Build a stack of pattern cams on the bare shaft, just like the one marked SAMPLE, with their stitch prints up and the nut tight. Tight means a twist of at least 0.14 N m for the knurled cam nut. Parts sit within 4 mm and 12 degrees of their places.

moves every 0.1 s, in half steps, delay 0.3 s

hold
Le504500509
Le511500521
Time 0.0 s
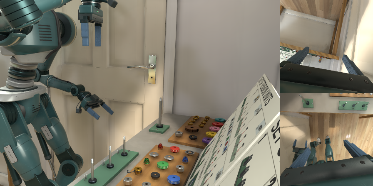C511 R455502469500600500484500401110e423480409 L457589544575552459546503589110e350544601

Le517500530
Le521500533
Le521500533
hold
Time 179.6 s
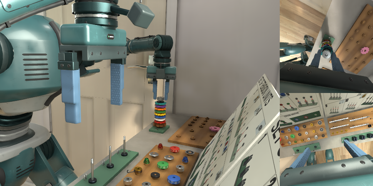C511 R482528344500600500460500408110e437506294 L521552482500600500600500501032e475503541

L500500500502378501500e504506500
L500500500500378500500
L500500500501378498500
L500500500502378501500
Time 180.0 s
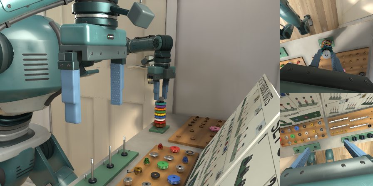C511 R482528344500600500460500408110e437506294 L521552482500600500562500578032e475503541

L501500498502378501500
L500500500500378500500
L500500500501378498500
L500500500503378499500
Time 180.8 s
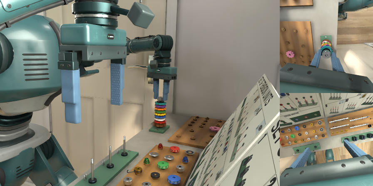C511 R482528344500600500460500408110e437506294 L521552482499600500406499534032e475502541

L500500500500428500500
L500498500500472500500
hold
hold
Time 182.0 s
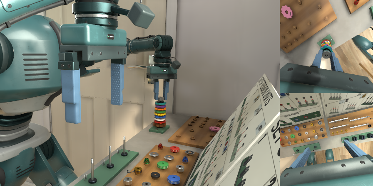C511 R482528344500600500460500408110e437506294 L521552482500600500405500469027e475503541

L500498500497622501500
L500498500499622502500
L500498500499622502500
L500498500500622500500
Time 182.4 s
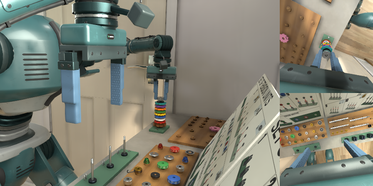C511 R482528344500600500460500408110e437506294 L521552482500600500411500546027e475503541

L500498500500622500500
L500498500497622501500e503506499
L500498500497622501500
L500498500497624501500
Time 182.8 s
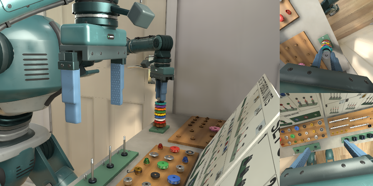C511 R482528344500600500460500408110e437506294 L521552482500600500490500600027e475502541

L500498500498622499500
L500498500498622499500
L501498498499622502500
L501498498499622502500
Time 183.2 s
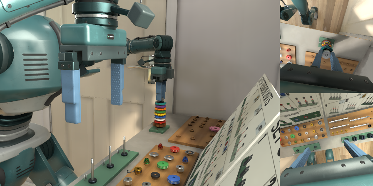C511 R482528344499600500460500408110e437506294 L521552482500600500563500578027e475503541

L501498498497622501500
L498498499497622501500
L498498499497622501500
L498498499499624502500
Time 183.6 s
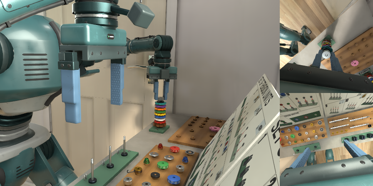C511 R482528344500600500460500408110e437506294 L521552482500600500600500500027e475503541

L498498499499624502500e504506500
L498498499499622502500
L498498499499622502500
L498498499497622501500
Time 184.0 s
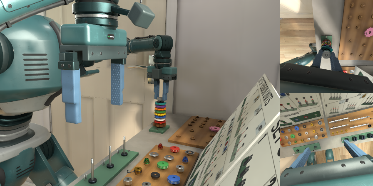C511 R482528344499600500460500408110e437506294 L521552482500600500554500416027e475503541

L498498499497622501500
L498498499499622502500
L498498499499614502515
L498498499499574502506
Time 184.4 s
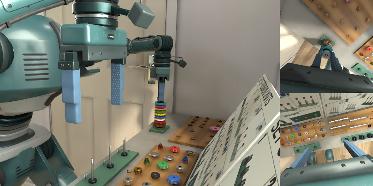C511 R482528344499600500460500408110e437506294 L521552482500600500480500402027e475503541

hold
hold
L502500501500500500500
hold
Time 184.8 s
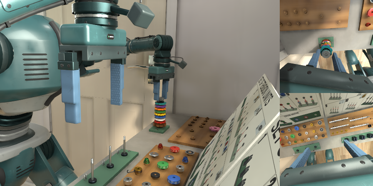C511 R482528344500600500460500408110e437506294 L521552482500600500431500427042e475503541

L500500500
hold
L500500500500492500500
L500500500500450500500
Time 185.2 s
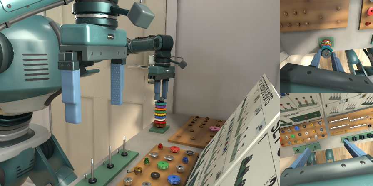C511 R482528344500600500460500408110e437506294 L521552482500600500431500427033e475503541

L500500500500406500500e499504502
L500500500500384500500
L500500500501378498500
L500500500503376499500
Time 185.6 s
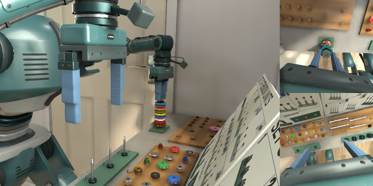C511 R482528344500600500460500408110e437506294 L521552482500600500460500408033e475503541

L500500500502378501500
L500500500500378500500
L500500500501378498500
L500500500502378501500
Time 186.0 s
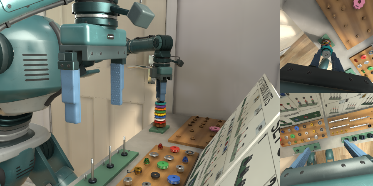C511 R482528344500600500460500408110e437506294 L521552482500600500555500417033e475503541

L500500500502378501500e503506502
L500500500502378501500
L500500500501378498500
L500500500502378501500
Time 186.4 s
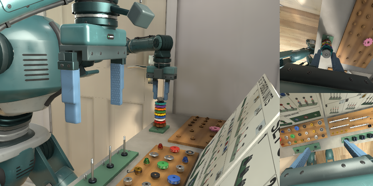C511 R482528344500600500460500408110e437506294 L521552482500600500598500480033e475503541

L500500500502378501500
L500500500500378500500
L500500500501378498500
L500500500503378499500
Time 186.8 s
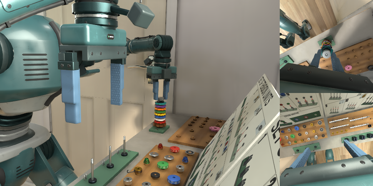C511 R482528344500600500460500408110e437506294 L521552482500600500578500563033e475503541

L500500500502378501500
L500500500500378500500e502506501
L500500500501378498500
L500500500501378498500
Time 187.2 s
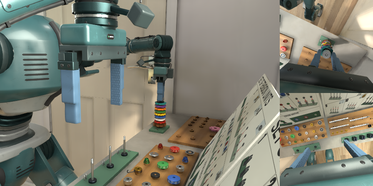C511 R482528344499600500460500408110e437506294 L521552482500600500500500600033e475503541

L500500500502378501500
L500500500500378500500
L500500500500378500500
L500500500500378500500
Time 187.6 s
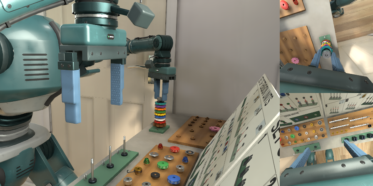C511 R482528344500600500460500408110e437506294 L521552482500600500422500563033e475503541

L500500500502386501482
L500500500502426501500
hold
hold
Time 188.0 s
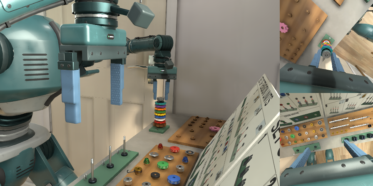C511 R482528344500600500460500408110e437506294 L521552482500600500402499482033e475503541

hold
L500500500501500498500
hold
L500500500500500500500
hold
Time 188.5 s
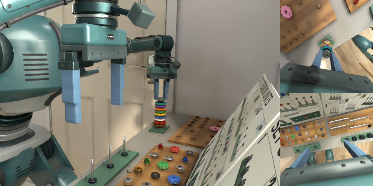C511 R482528344500600500460500408110e437506294 L521552482500600500405500470026e475503541

L500500500500508500500
L500500500500550500500
L500500500498594499500
L500500500497618501500
L500500500499622502500e502506501
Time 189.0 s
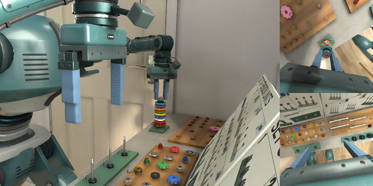C511 R482528344500600500460500408110e437506294 L521552482500600500403500475026e475503541

L500500500500622500500
L500500500500622500500
L500500500497622501500
L500500500497622501500
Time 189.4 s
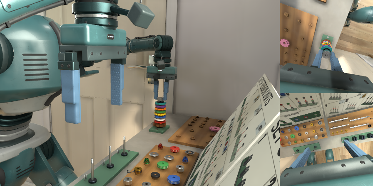C511 R482528344500600500460500408110e437506294 L521552482500600500417500556026e475503541

L500500500499622502500
L500500500500622500500
L500500500498622499500
L500500500498622499500e501506503
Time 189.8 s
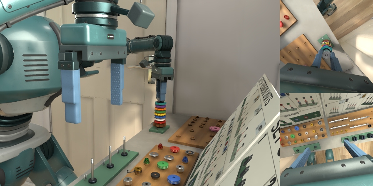C511 R482528344500600500460500408110e437506294 L521552482500600500502500600026e475503541

L500500500500622500500
L500500500499622502500
L500500500499622502500
L500500500497622501500
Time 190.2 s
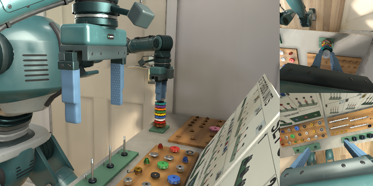C511 R482528344500600500460500408110e437506294 L521552482500600500571500570026e475503541

L498500499497622501500
L498500499499624502500
L498500499500624500500
L500500500497622501500
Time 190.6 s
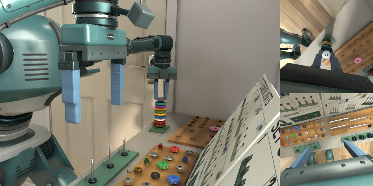C511 R482528344500600500460500408110e437506294 L521552482500600500599500489026e475503541

L500500500499622502500
L498500499500622500500
L498500499498622499500e502506501
L498500499497622501500
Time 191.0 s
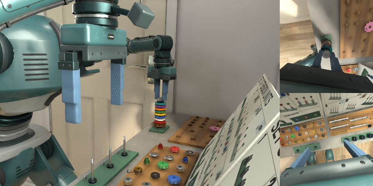C511 R482528344500600500460500408110e437506294 L521552482500600500554500416026e475503541

L498500499497622501500
L498500499499614502514
L498500499499574502507
L500500500
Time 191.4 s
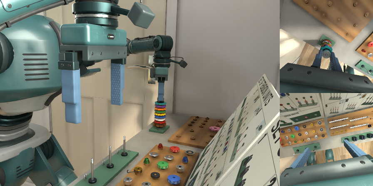C511 R482528344500600500460500408110e437506294 L521552482500600500469500405026e475503541

hold
L500500500500492500500
L500500500500454500500
L500500500500412500500
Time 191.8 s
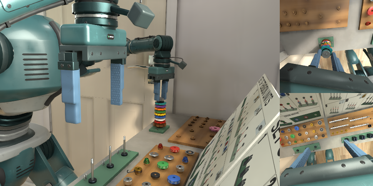C511 R482528344500600500460500408110e437506294 L521552482500600500431500427033e475503541

L502500501501388498500
L500500500501384498500
L500500500502384501500
L500500500502386501500
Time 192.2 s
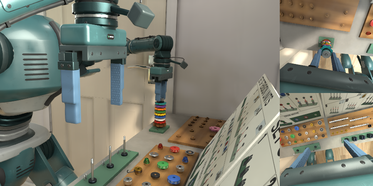C511 R482528344500600500460500408110e437506294 L521552482500600500478500403033e475503541

L501500498501386498500e503504499
L500500500501386498500
L500498500500384500500
L500500500502384501500
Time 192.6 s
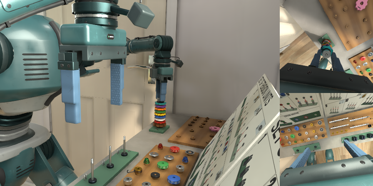C511 R482528344500600500460500408110e437506294 L521552482500600500557500418033e475503541

L500500500502386501500
L500500500500386500500
L500500500500384500500
L500500500502384501500
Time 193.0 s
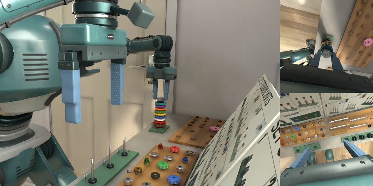C511 R482528344500600500460500408110e437506294 L521552482500600500599500488033e475503541

L500500500502386501500e504506500
L500500500503386499500
L500500500501386498500
L500500500500384500500
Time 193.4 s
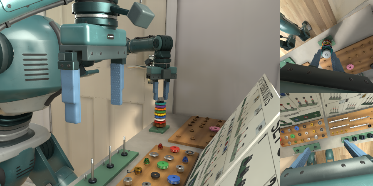C511 R482528344500600500460500408110e437506294 L521552482500600500575500566033e475503541

L500500500500384500500
L500500500502384501500
L500500500502386501500
L500500500500394500482
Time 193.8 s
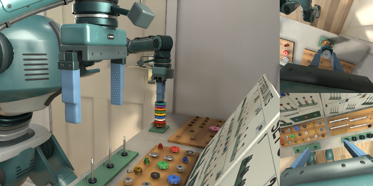C511 R482528344500600500460500408110e437506294 L521552482500600500501500600033e475503541

L500500500501432498500
L500500500500472500500
hold
L500500500500500500500
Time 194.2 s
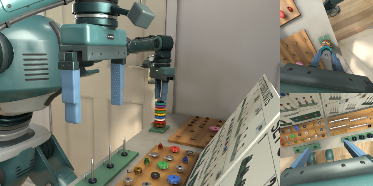C511 R482528344500600500460500408110e437506294 L521552482500600500437500577027e475502541

hold
hold
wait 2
L500502500
hold
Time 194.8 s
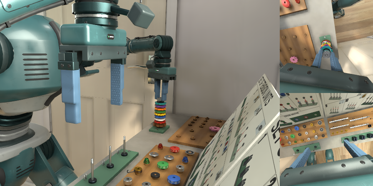C511 R482528344500600500460500408110e437506294 L521552482500600500435500576026e475502541

hold
L500502500500546500500
L500502500500592500500
L500502500500612500500e502506501
L500502500500612500500
L500502500497612501500
L500502500497612501500
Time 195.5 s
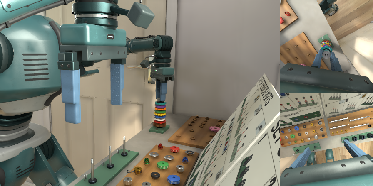C511 R482528344500600500460500408110e437506294 L521552482500600500481500598026e475503541

L500502500499612502500
L500502500499612502500
L501502498497614501500
L501502498497614501500
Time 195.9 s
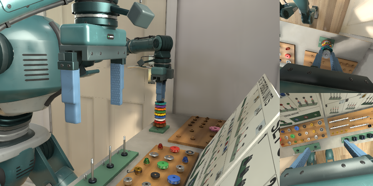C511 R482528344500600500460500408110e437506294 L521552482500600500559499581026e475503541

L499502497497612501500
L498502499497612501500e503506499
L498502499499612502500
L498502499499614502500
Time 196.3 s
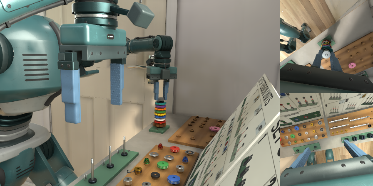C511 R482528344500600500460500408110e437506294 L521552482501600500599499512026e475503541

L498502499499614502500
L498502499499612502500
L498502499499612502500
L498502499499614502500
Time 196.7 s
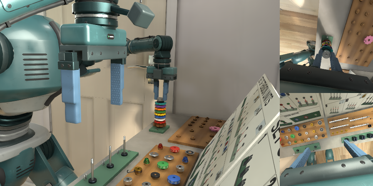C511 R482528344500600500460500408110e437506294 L521552482501600500570500428026e475503541

L498502499498614503500
L498502499498612503500
L500500500500496500500
hold
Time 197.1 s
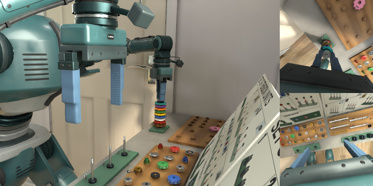C511 R482528344500600500460500408110e437506294 L521552482500600500496500400026e475503541

hold
hold
hold
L500500500500510500500
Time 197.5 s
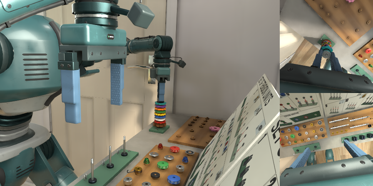C511 R482528344500600500460500408110e437506294 L521553482500600500507500400026e475503541

L500500500500520500500
L500500500500526500500
L500500500500528500500
L500500500500530500500
L500500500500528500500
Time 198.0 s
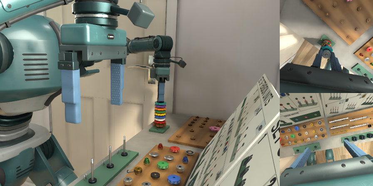C511 R482528344500600500460500408110e437506294 L521553482500600500498500400026e475503541

L500500500500520500500
hold
hold
L500500500500504500522
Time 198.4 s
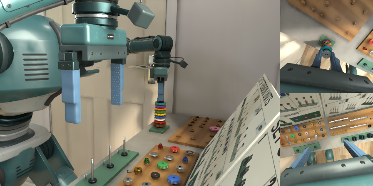C511 R482528344500600500460500408110e437506294 L521553482501600500481500402026e475503541

hold
hold
hold
hold
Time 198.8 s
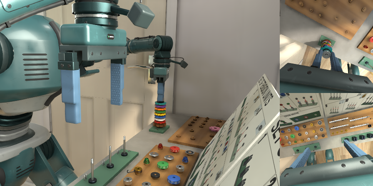C511 R482528344500600500460500408110e437506294 L521553482501600500478500402031e475503541

hold
L500496500
L500482500
L499462502
